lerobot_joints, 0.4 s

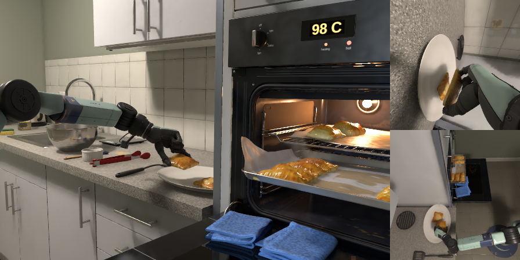R joints -20 56 -13 44 -48 56 16, 799 22 55, 0 -78 -63, 100 0 0, 58, tips 15 -1 124, 15 98 125, 6 45 63, -10 43 56, -22 42 51. Camera -5 -807 307, 72 68 -13, 69 -73 1
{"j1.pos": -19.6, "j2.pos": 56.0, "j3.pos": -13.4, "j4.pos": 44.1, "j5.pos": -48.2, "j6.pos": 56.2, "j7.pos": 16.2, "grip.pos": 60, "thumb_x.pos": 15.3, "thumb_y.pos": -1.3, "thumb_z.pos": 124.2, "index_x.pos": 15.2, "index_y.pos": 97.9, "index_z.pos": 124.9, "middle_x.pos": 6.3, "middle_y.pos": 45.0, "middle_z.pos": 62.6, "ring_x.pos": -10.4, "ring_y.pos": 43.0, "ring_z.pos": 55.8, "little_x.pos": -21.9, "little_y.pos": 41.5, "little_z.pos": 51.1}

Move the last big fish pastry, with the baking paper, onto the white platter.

{"j1.pos": -17.7, "j2.pos": 64.0, "j3.pos": -12.2, "j4.pos": 33.2, "j5.pos": -46.9, "j6.pos": 57.6, "j7.pos": 13.5, "grip.pos": 44, "thumb_x.pos": 15.2, "thumb_y.pos": 13.5, "thumb_z.pos": 125.0, "index_x.pos": 14.9, "index_y.pos": 84.0, "index_z.pos": 127.1, "middle_x.pos": 6.3, "middle_y.pos": 44.8, "middle_z.pos": 63.2, "ring_x.pos": -10.2, "ring_y.pos": 42.6, "ring_z.pos": 55.8, "little_x.pos": -21.4, "little_y.pos": 41.1, "little_z.pos": 51.5}
